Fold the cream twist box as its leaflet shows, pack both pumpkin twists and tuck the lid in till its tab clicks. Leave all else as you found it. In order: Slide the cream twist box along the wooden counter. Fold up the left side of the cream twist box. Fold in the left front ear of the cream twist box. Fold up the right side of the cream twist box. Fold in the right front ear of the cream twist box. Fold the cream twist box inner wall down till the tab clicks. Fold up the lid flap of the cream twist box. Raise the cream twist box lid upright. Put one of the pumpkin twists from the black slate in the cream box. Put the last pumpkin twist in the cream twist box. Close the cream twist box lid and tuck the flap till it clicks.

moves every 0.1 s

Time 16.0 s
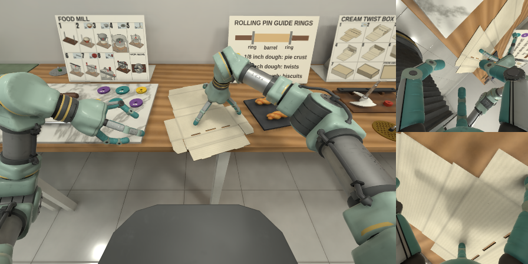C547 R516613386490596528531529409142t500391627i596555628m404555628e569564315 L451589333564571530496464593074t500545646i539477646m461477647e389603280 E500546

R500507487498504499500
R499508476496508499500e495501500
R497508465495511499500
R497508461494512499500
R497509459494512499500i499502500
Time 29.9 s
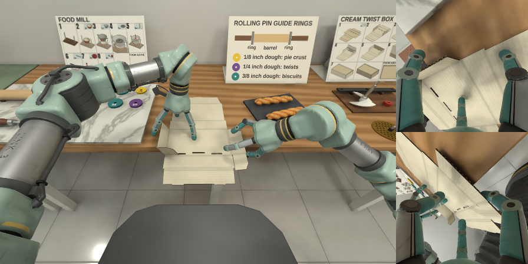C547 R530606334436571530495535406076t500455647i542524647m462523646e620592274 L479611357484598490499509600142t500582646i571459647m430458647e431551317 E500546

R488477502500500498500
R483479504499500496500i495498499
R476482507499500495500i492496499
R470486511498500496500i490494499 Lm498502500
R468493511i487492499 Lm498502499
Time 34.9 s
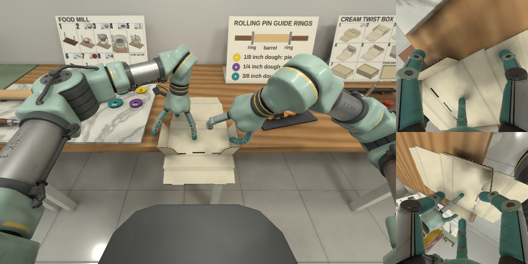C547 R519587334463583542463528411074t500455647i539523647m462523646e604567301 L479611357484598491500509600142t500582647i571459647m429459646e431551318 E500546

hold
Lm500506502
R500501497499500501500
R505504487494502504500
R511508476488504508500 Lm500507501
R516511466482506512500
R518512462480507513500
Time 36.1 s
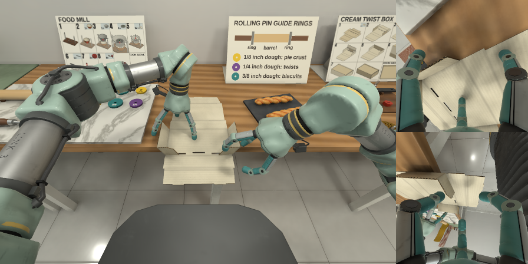C547 R528593313445582516450483415074t500455647i539523647m462523646e617583284 L479610357484598491500509600142t500582647i571459647m429459647e431551318 E500546

R513526461482505512500
R506538466487504508500
R497547473 Lm500507501
R484549483497501502500
R475544490 Lt500496501m500507502
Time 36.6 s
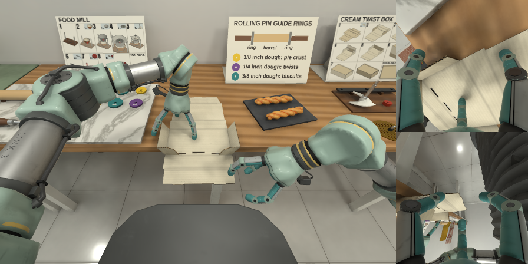C547 R530607301436577506449464422074t500455647i539523647m462523646e622595268 L479611357484598491499509600142t500582647i571459647m429459646e431551318 E500546

R477530495
hold
hold
hold
hold
hold
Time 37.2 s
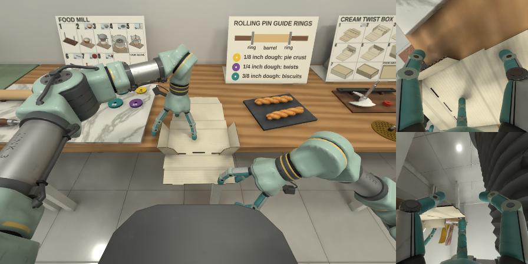C547 R524614299436576506449463422074t500455647i539523647m462523646e619601267 L479611357484598491500509600142t500582646i571459647m429459647e431551318 E500546

Lm501507502
hold
R499501500
hold
hold
Lt500495502
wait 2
Li498501500
Li484509505
Li484510505
Li484510504
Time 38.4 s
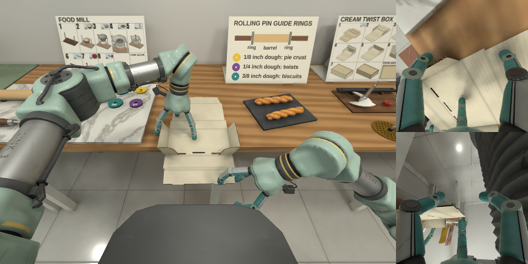C547 R524615300436576506449463422074t500455647i539523647m462523646e619601268 L479611357484598491500509600138t500582646i558467651m429459647e431551318 E500546

Li483510503
Li483509502
Li483509501
Lt500496502i483509500
hold
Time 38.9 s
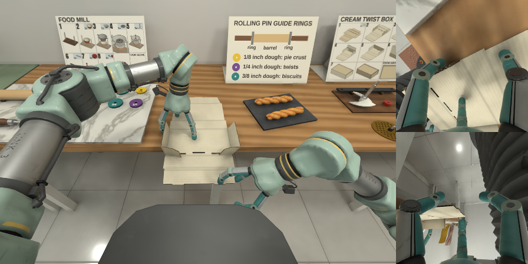C547 R524615300436576506449463422074t500455647i539523647m462523646e619601268 L479611357484598491500509600122t500582647i537479653m429459647e431551318 E500546

hold
hold
hold
R489501499
R480499499
R479492499
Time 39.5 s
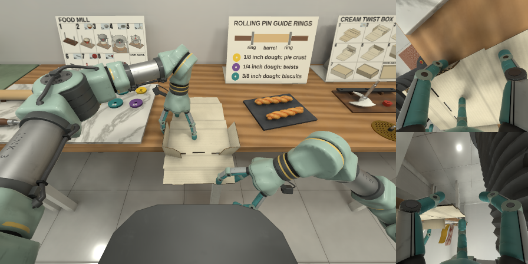C547 R522615300436576506449463422074t500455647i539523647m462523646e617602270 L479611357484598490500510600120t500582647i534480653m429459647e431551318 E500546

R487483500
R495476501
R498472502
R498468506t500502499
R498466511
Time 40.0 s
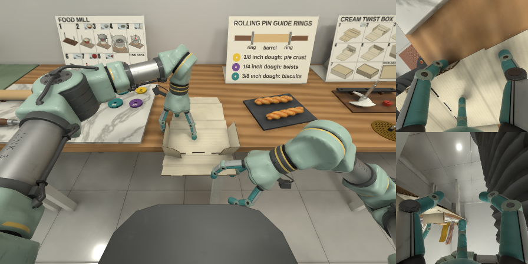C547 R519606300436577506448463423075t500453647i539523647m462523646e613599278 L479610357484598490500510600120t500582647i534480653m429459647e431551318 E500546

R498468518t500504499
R498474523
R498484526t500504500
R498495528
R499505527
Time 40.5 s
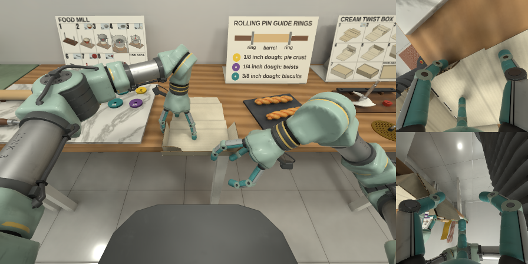C547 R519597309436577506449463423073t500456646i539523647m462523646e611592285 L479611357484598491500510600120t500582647i535480653m429459647e431551318 E500546

R502513525
R512514519
R524512512t500498501
R533509508t500497501
R535507507t500496501 Li496502499
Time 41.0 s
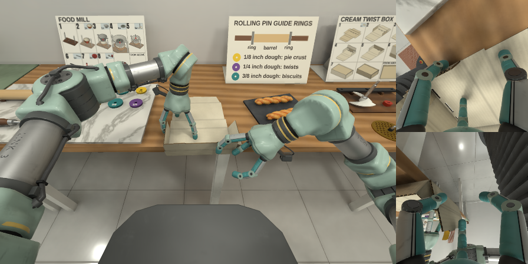C547 R525601316436577506449463422071t500459646i539523647m462523646e615592281 L479611357485598491499509600119t500582647i533481653m426462646e431551318 E500546

R526506512t500495500 Li495503499m506503502
R514505517m499499500 Li494504498
R500502520t500499500 Lt500497501i494503499m506503503
R490500519m499497500 Li495503499
R483498516
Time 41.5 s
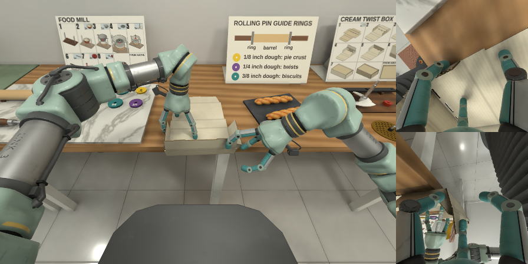C547 R530603322436576506449463422074t500455647i539523647m462524646e617591279 L479611357485598491499509600118t500582647i532482652m426461646e431551318 E500546

R481498512
R484498507t500501500m498498500e480503519
Re485503513
R495499501
Rm497499500
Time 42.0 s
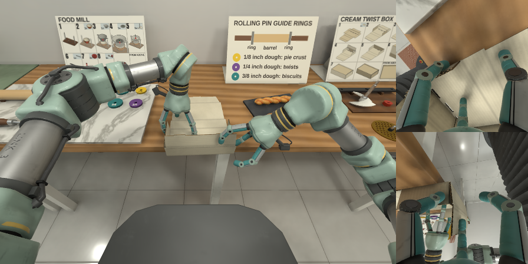C547 R526602325436577506449463422073t500455647i539523647m462522646e613592283 L479611357485598490499509600118t500582647i532482652m426462647e431551317 E500546

hold
Rt500501499
R498500503498498498500m496499501
R499499510496495496500
R499500515494495494500
R497501517494498493500
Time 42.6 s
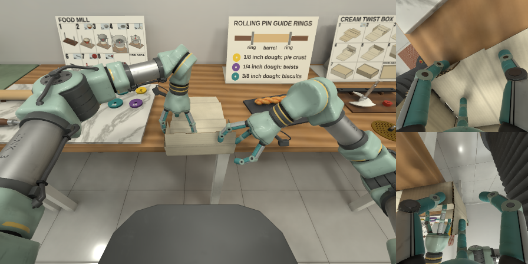C547 R526602328438579501450462422073t500456646i539523647m461522647e611589287 L479611357485598490499510600118t500582647i532482652m427462647e431551318 E500546

R495503516494502492500t500499500m497499500
R493506516495505490500t500499501
R492509515496508487500m494496500
R491511515496509483500m492493501
R490514512497510480500m490490501
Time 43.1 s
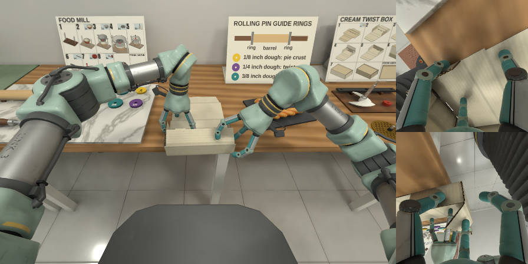C547 R525603334449586498442464427074t500455647i539523647m467529645e606583295 L479611357485598490499510600118t500582647i532482652m427462647e431551318 E500546

R490515508497509478500m489490501
R493513504498507481500m492489501
R495510501m496490501
R497507499499502492500t500503499i496498499m504496500
Rt500507499i492495499m511497499
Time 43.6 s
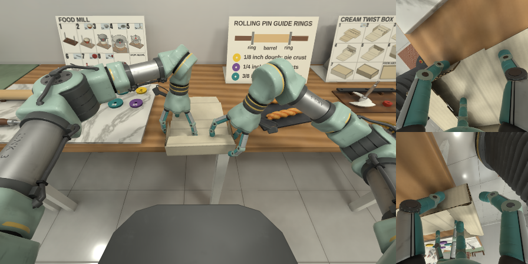C547 R523606336467594500430475433078t500455647i538522647m453522647e600576301 L479611357485598490499509600118t500582647i531482652m426462647e431551318 E500546

Rm512498499
R499504497m512497499
hold
R499503496499500499500
R502503497498502500500
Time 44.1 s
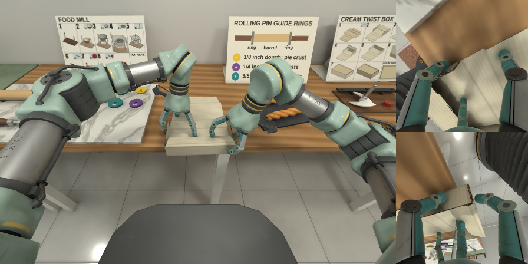C547 R524607336469595500429477433069t500458646i531518646m456523646e599575302 L479611357485598491499509600118t500582647i531482652m427462647e431551317 E500546

R506502497497505499500
R507502496492509497500t500507499i497498499m512495499
R506503494488513493500
R504504493485515491500t500505499i495497499m513494499
R502505493484516488500t500506499i494497499m514492498
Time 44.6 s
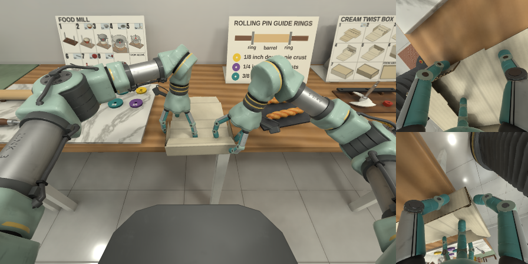C547 R526606335472596494421474445060t500465645i528516645m460523646e599574302 L479611357485598491499509600118t500582647i531482652m426462647e431551317 E500546

R501505493484517487500t500506499i494496499m515491498
R500504494485518486500t500507499i493496498m515491497
R498503495487519485500t500507499i493496498m515492497
R498502496489519485500t500507499i491495498m514492497
R497502497491519484500t500507499i490495497m514492497
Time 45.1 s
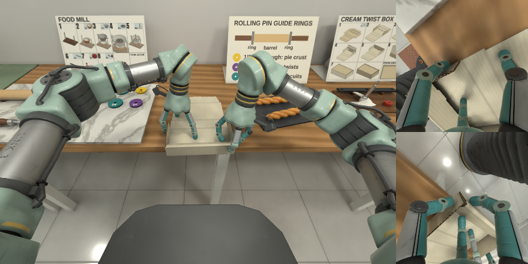C547 R526607334486597481406481471038t500475644i522511644m472515644e592569307 L479611357485598491499509600117t500582647i531482652m426462647e431551317 E500546

R497502497493518484500t500507498i488495496m514492496
R497503497495513487500t500508498i487495495m513493496e479485511
R498502498t500509498i485496495m512494496
Rt500508498i485496495m511496497
Rt500508496i485496494m510496496
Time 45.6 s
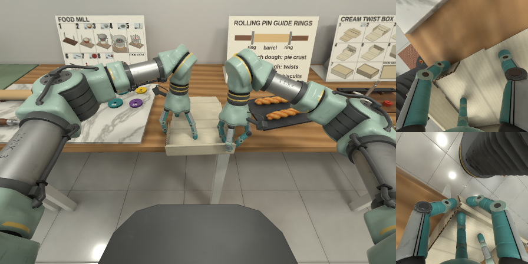C547 R526607333497597476401494488024t500480644i519507644m481509643e587564310 L479610357485598490499509600117t500582647i531482652m426462647e431551317 E500546

Rt500509496i484495493m510497497
Rt500510496i483495492m510497496
Rt500510495i482494491m511496495
Rt500511495i481493490m511496495
Rt500512494i480492489m511496495
